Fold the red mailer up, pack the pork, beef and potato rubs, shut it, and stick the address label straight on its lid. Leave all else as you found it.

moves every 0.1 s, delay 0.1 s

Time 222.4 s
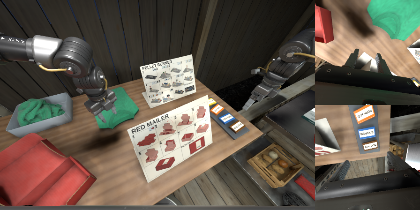C548 R623612352500600500586500551110e636525294 L445610332500600501557499582050e391518312 E500548

R508547496e507533502
R505549497e506537502
R503546499e502533504
R502540500
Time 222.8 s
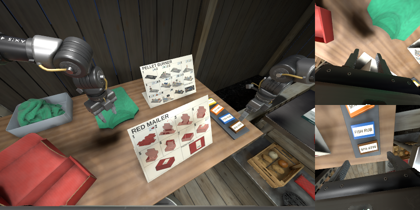C548 R627632350500600500586500551110e638538296 L445609332500600501557499582050e391518312 E500548

R500526501
R499514500
R499505499
hold
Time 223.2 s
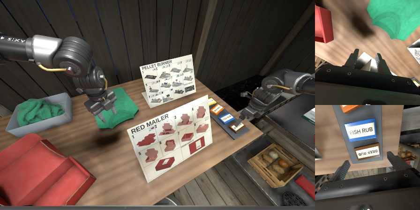C548 R627645350500600500586500551110e638546297 L445609332500600501557499582050e391518312 E500548

hold
hold
hold
R501514500
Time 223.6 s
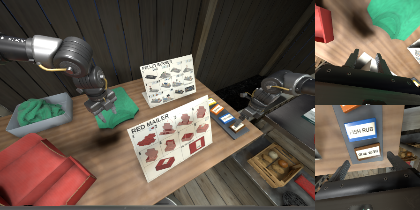C548 R627645350500600500586500551110e638546297 L445609332500600501557499582050e391518312 E500548

R501528500
R501535499
R500530500
R500520500
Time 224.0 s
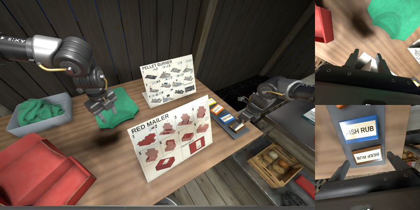C548 R628656350500600500586500551110e636554300 L445609332500600501557499582050e391518312 E500548

R500509500
hold
hold
R500500500
